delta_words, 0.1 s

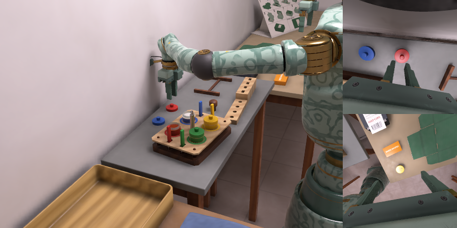R 601 481 1704, 0 100 0, 57 -1 82, 110. L -32 634 1347, -1 100 1, 57 0 82, 25. Base. Camera 705, -3 47 88, 100 5 0

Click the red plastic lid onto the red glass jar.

R right 0 L left 4 down 18 away 10 tipleft 1 B500500500
